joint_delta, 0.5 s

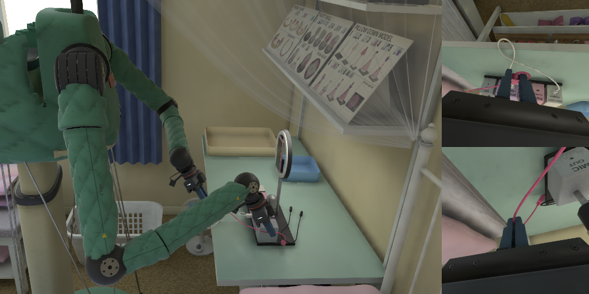R joints 2 28 -13 115 11 -84 37, 685 -345 129, 48 -13 -87, 26 96 0, 3. L joints 43 34 -93 123 9 -73 73, 507 -44 93, 49 -27 -83, 43 90 -4, 15. Torso joints 873. Base. Camera 213 -1445 959, 22 89 -40, 98 -22 5

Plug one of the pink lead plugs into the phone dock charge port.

R540516516541547431477497 L506478509487497456505485 B500500500
